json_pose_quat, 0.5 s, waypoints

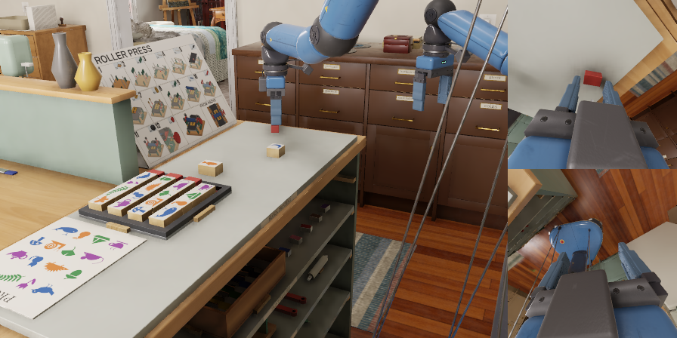R 314 -216 106, 0 0 -100, 0 -100 0, 94. L 611 66 54, 0 0 -100, 78 -63 0, 45. Base. Camera -480 929 456, 76 -54 -37, -59 -81 -3
{"right": {"position": [0.314, -0.216, 0.106], "rotation": [0.000, -1.000, 0.000, 0.000], "gripper": 0.094}, "left": {"position": [0.611, 0.066, 0.054], "rotation": [0.001, -0.902, -0.432, 0.000], "gripper": 0.045}, "base": [0.000, 0.000, 0.000]}

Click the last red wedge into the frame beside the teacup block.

{"left": {"position": [0.612, 0.066, 0.039], "rotation": [0.000, -0.902, -0.433, 0.000], "gripper": 0.024}}
